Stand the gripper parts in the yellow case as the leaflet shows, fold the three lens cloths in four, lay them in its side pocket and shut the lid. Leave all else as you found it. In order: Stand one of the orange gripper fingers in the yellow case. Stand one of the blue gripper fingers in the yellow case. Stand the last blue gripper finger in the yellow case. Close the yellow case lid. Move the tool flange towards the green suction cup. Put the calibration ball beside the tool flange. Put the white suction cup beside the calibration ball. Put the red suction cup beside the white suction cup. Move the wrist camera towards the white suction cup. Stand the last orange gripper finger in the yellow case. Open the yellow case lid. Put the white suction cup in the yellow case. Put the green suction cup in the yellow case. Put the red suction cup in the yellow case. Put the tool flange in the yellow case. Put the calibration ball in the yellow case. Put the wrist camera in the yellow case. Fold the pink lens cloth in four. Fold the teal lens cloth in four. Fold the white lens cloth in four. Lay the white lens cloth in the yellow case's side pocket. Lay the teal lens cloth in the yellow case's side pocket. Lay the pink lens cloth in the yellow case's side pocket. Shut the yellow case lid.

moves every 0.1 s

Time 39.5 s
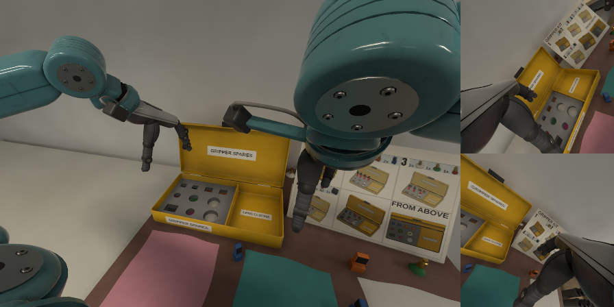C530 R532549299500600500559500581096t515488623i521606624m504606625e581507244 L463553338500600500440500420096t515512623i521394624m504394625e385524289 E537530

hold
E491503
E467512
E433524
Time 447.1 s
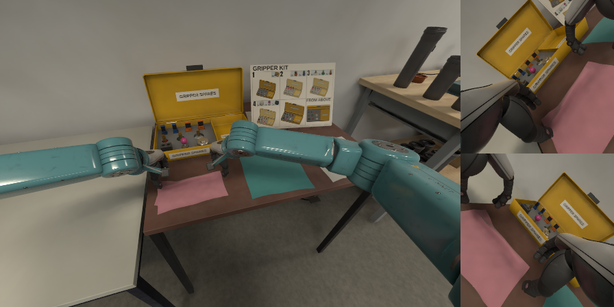C541 R491606353498600505455495589049t515515624i521579625m504579625e575562311 L445606342499600505506505400050t515486625i521421625m504421625e394541267 E486541

B500494500
B500484500
B501473500
B501462500
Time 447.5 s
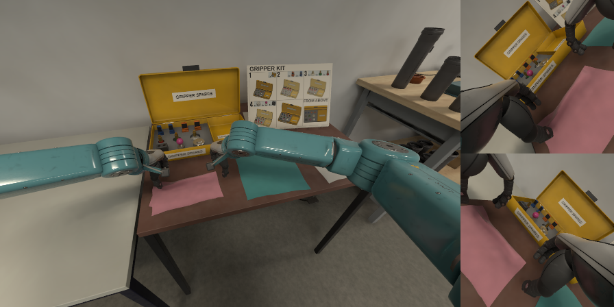C541 R491606353498600505455495589049t515515624i521579625m504579625e575562311 L445606342499600505506505400050t515486625i521421625m504421625e394541267 E486541

B500453500
B500445501
B500440501
B500437500
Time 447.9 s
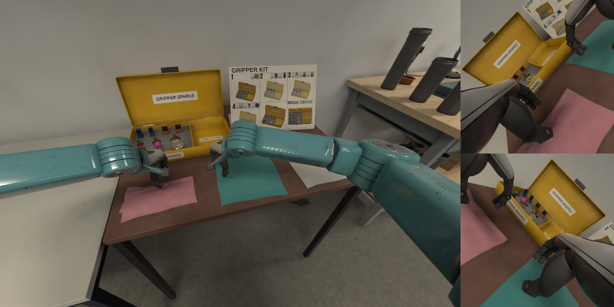C541 R491606353498600505455495589049t515515624i521579625m504579625e578562312 L445606342499600505506505400050t515486625i521421625m504421625e397541268 E486541

B500436500
B500438500
B500441500
B500447500
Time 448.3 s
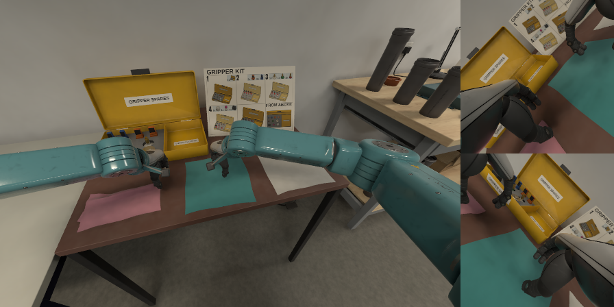C541 R491606353498600505455495589049t515515624i521579625m504579625e575562311 L445606342499600505506505400050t515486625i521421625m504421625e393541267 E486541

B501454501
B501463501
B500474500
B500486500
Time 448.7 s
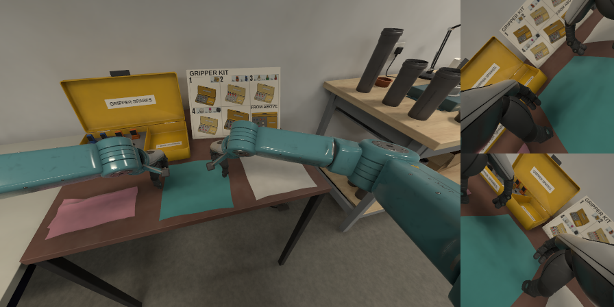C541 R491606352498600504455495589049t515515624i521579625m504579625e574562311 L445606342499600505506505400050t515486625i521421625m504421625e393541267 E486541

hold
hold
hold
hold
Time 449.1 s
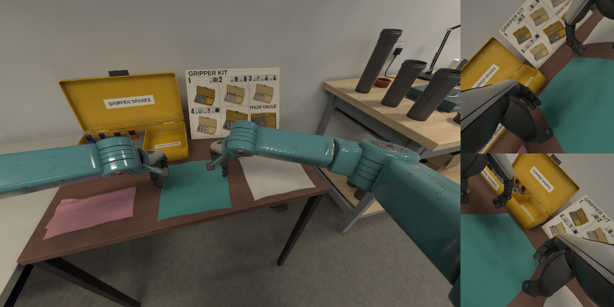C541 R491606353498600505455495589049t515515624i521579625m504579625e575562311 L445606342499600505506505400050t515486625i521421625m504421625e394541267 E486541

hold
hold
hold
hold
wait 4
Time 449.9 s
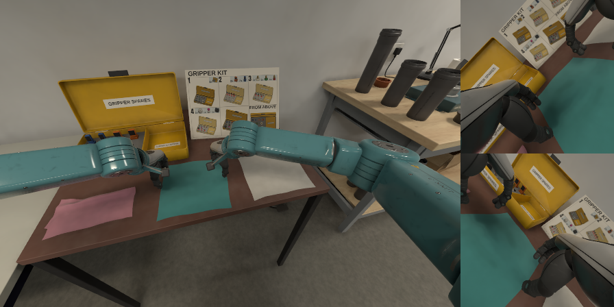C541 R491606353498600505455495589049t515515624i521579625m504579625e575562311 L445606342499600505506505400050t515486625i521421625m504421625e394541267 E486541

R501508499500501500500 L500508501500501500500
R501516499500502500500 L500516503500503500500
R501520499500503500500 L500520504500503500500
R501519499500503500500 L500520503500503500500
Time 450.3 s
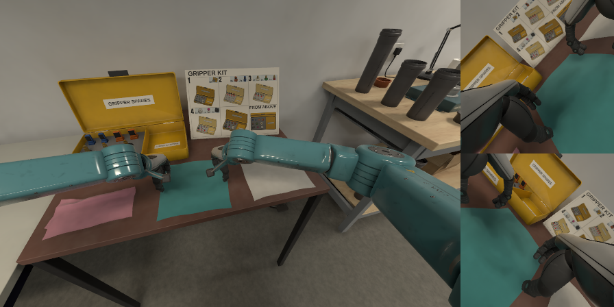C541 R492613352498600505458495591049t515515624i521579625m504579625e575565310 L445612343499600505502505400050t515486625i521421625m504421625e394544267 E486541

R500520498 L500520502500502499500
R500518499500501501500 L500518501500502499500
R500511500 L499511500
R501504500 L499504500
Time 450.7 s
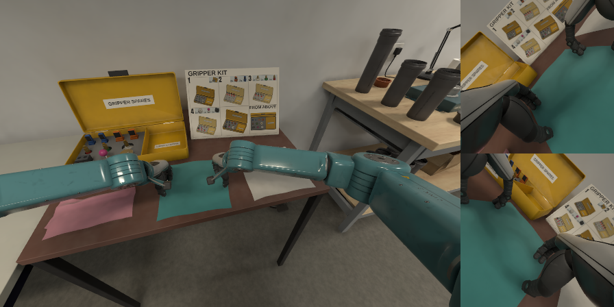C541 R492618352498600504459495591049t515515624i521579625m504579625e574569308 L445619343500600505500505400050t515486625i521421625m504421625e395548267 E486541

hold
L500500500
Rt500499500
hold
hold
R499500499 L500500499
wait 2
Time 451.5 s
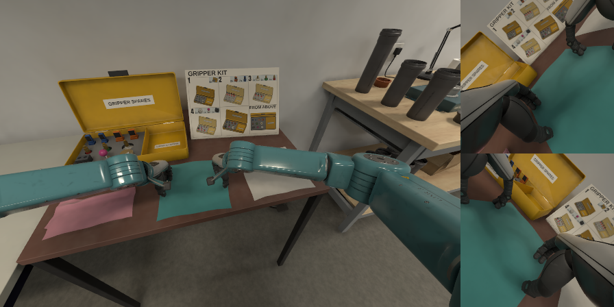C541 R492619352498600504459495591050t515514624i521579625m504579625e574569308 L445619343500600505500505400050t515486625i521421625m504421625e395548267 E486541

hold
R500501500 L500501500
R500502500 L500503500
R500503500 L500504500
R500504500 L500505500
R500505501t501502500i500499500 L500506500t500497500i500501500
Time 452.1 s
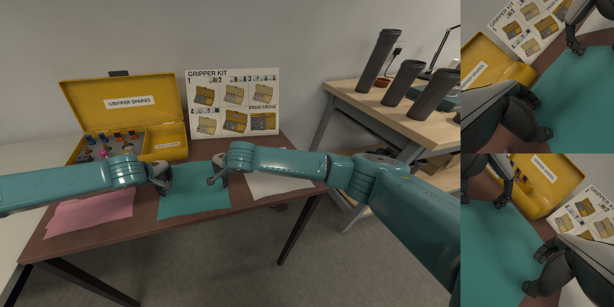C541 R492619352498600505459495591050t514514624i521579625m504579625e574569309 L445619343500600505500505400050t515486625i521421625m504421625e395549268 E486541

Rt501508500i500495500m500498500 Lt501491499i500505500m500502500
Rt501502500i500499500m500499500 L499505500t501497500i500501500m500501500
Rt501509499i500495499m500497499 Lt501491499i500505500m500503500
Rt501501500i500499500m500498500 L499505501t501486498i500508499m500505499
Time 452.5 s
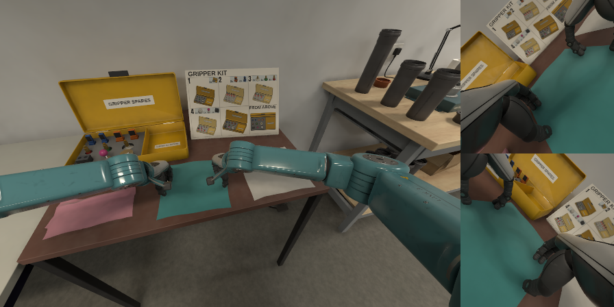C541 R492619352498600504459495591044t515518624i521576625m504578625e574569309 L445619343500600505500505400044t515482624i521424625m504422625e395549268 E486541

Rt501503500i500498500m500499500 Lt502481497i500512498m500507499
Rt501509499i500494499m500497500 Lt500505501i500498500m500501500
Rt500500501i500499500m500500501 Lt500513502
Rt501505500i500497500m500498500 Lt499518503i500493501
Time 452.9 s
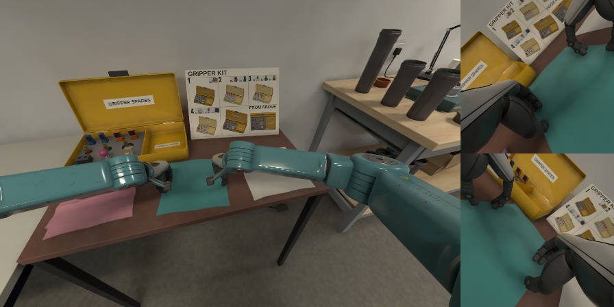C541 R491619352498600504459495591035t515523623i521571625m504575625e574569309 L445619343500600505500505400032t515473623i521428625m504426625e395549268 E486541

Rt500494501i500504501m500500501 L499505499t500515502
Rt500498501i500501501m500499500 Lt500510501i500501500m500501500
R501505500t500497501m500498500
Rt500498501i500499500m500499500 L499506499t500501500i500501500
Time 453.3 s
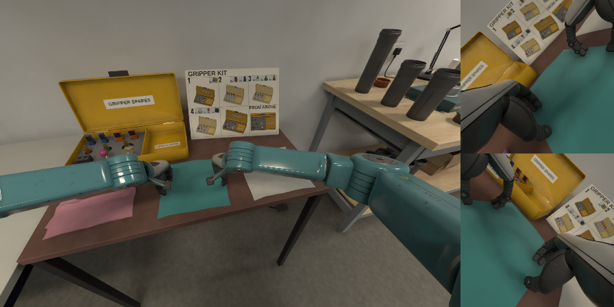C541 R491619352497600504459495591035t515523624i521573626m504574625e574569309 L445619344500600505500505400041t515482624i521426625m504426625e395549268 E486541

Rt500504500i500495499m500497500 Lt501493499i500502499
Rt501509498i500492498m500496499 Lt501486498i500506499m500502500
Rt501512498i500491498m500495499 Lt502480496i500510498m500505499
Rt500495501i500503501m500499500 Lt502483496i500510498m500505499
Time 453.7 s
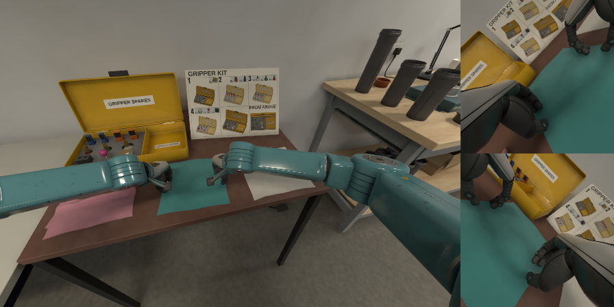C541 R492619352498600504459495591020t516532622i521565624m504569625e574569309 L445620343500600505500505400019t516466621i521435624m504430624e395549268 E486541

Rt499490502m500501500 Lt499509502i500496501m500500501
Rt499491502i500504501m500500501 Lt499511503i500494502
R501505500t499492502 L500504500t499505502i500499501m500500501
Ri500499500 Lt500496500i500506499m500503499
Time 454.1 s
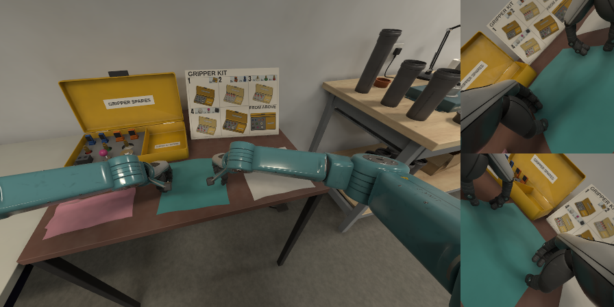C541 R491619352497600505459495591028t515527624i521570625m504570626e574569309 L445619344500600505500505400023t515469623i521433625m504430625e395549268 E486541

Rt500493502
Rt500498501i500499500m500499500 Lt501492498i500506498m500503499
Rt501505499i500495499m500497499 Lt500509502i500496501m500501501
Rt501510497i500492498m500495498 Lt500509503m500499501
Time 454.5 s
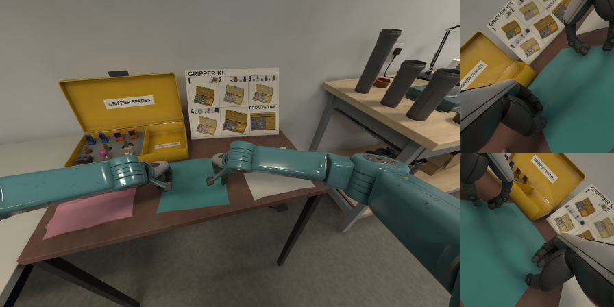C541 R491619352497600504459495591023t515529623i521566625m504567625e574569309 L445620344500600505500505400016t515465622i521435624m504433624e395549268 E486541

Rt502516496i500489497m500493498 L499505500t500502502i500499501m500500501
Rt501514496i500491497 Lt501493498i500507498m500502499
Ri500494498m500496499 Lt501487496i499511497m500505498
Rt500503500i500498500 Lt501492498i500507499m500504499
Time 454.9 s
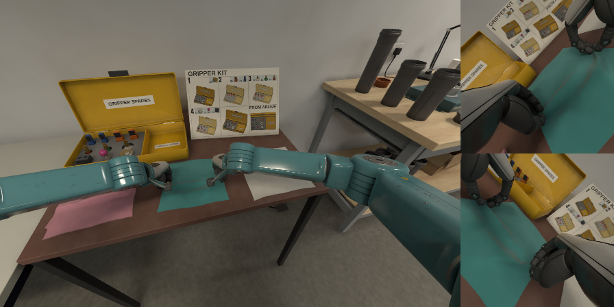C541 R492620352498600505459495591001t517543620i521557622m504561623e574570308 L445620343500600505500505400004t516458620i521441623m504436623e395549268 E486541

R500504500t499497502i500501501m500499501 Lt500499501i500501501m500501501
Rt499495503i500502502m500501502 Lt500503502i500499501
R501505500t499494503m500501502 Lt500503502i500498501
Rt499494502i500502501m500500501 Lt499504502
Rm500500501 L499506500t499505502i500498501m500500501
Rt499494502i500502501 Lt499506502
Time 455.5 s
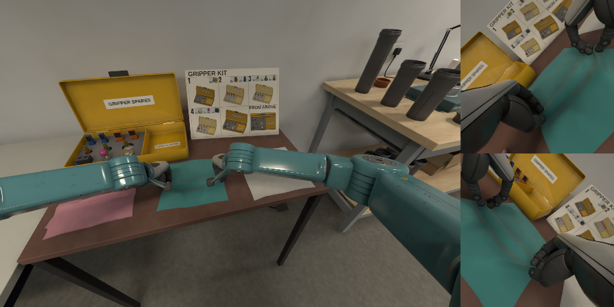C541 R491620352497600505459494591003t516541622i521559624m504560624e574570309 L445620344500600506500506400005t516459622i521441624m504436624e395550268 E486541

Rt499493502 Lt499506502
hold
Ri500502501m500501501 Lt499506502i500498501
Rt500494502
Rt500494502
Lt499506502
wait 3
Rt500494502 Lt499506502
R501506500t500493502i500503501m500502501 L499506499t499508502
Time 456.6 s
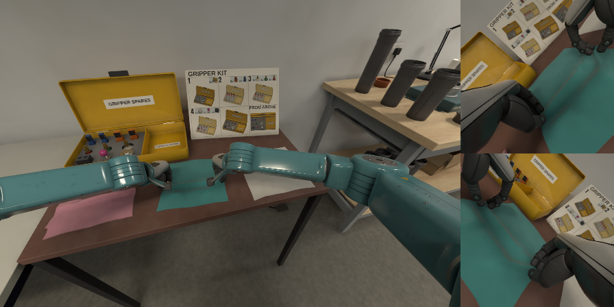C541 R491619352497600505459494591006t516538622i521560625m504560625e574570309 L445620344501600506500506400007t516460623i521440625m504437625e395550268 E486541

R501505500t500492502i500504501m500503501 L499505498t499510502i500497501
Rt500492502m500504500 Lt499510502
Rt499491502i500503500m500504500 L499505499t499510501i500497500
R501505499t499491502i500503500 Lt500511502
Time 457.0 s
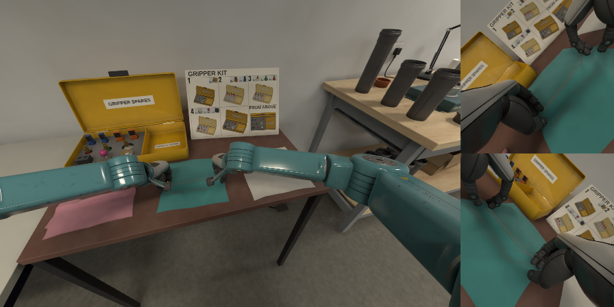C541 R491619352497600505459494591012t516536623i521563625m504564625e574569309 L445619344500600505500505400013t515464623i521437625m504436625e395549268 E486541

R501504499t499494502i500499500m500499500 Lt500509502i501500500m500502500
Rt500498501i500497499m500499500 L500504499t500502501i500502500m500501500
Rt501506499i500493498m500497499 Lt501494499i500507498m500502499
Rt501512496i500490497m500496498 Lt501487496i499511496m500504498
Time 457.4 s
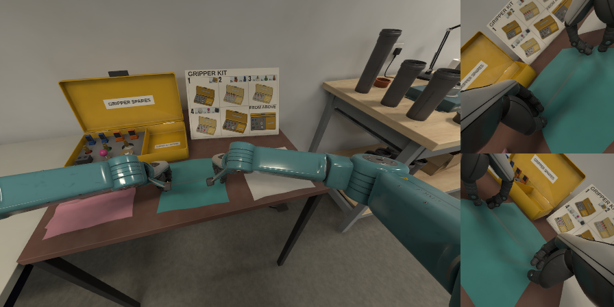C541 R491619352497600505459495591007t516538623i521559624m504562624e574569309 L445619343500600505500505400008t515462622i521441624m504438624e395549268 E486541

Rt501510497i500493498m500497499 Lt502485495i499510496m500505498
Rt501510496i500493498m500496499
R501503501t501509497 L499503500
Ri499493498 Lt501491497i500507498m500501500
Rt501507498i499494498 L499504500t501492497m500501500
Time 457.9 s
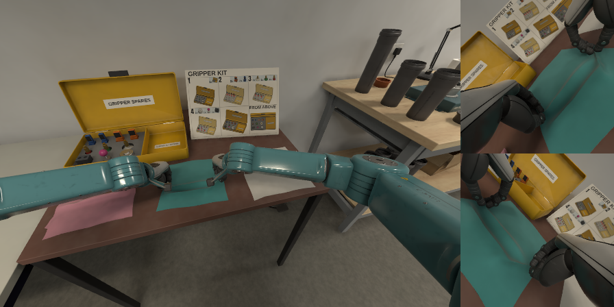C541 R491620352497600505459495591000t516543621i521556624m504558623e574570308 L445620343500600505500505400000t516457621i520444623m504443623e395550268 E486541

R501504500t500505499i499495499
Rt501509497i500493498m500498500 Lt501491497i500508498m500502500
R501505501t501510496i500492497m500497500 Lt501490497
R501505501t501511496i500491497 Lt501490496i500509497
Rm500497499 L499504500t501489496m500502500
Li499510497
R501504500t501512495i499491496m500497499 Lt501488496
L500504500
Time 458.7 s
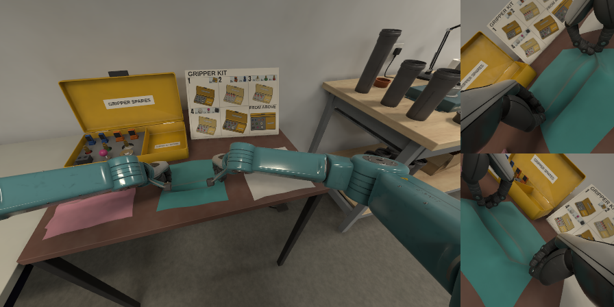C541 R491620352497600505459494591000t516543622i522555624m504557624e574570308 L445620343500600505500505400000t516457622i521444624m504447623e395550268 E486541

Ri499490496 Lt501487495i500511496m500502499
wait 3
R501499500 L500499500
R500494501500500499500 L500494500
R500486501m500497499 L500486501500500501500t501487495
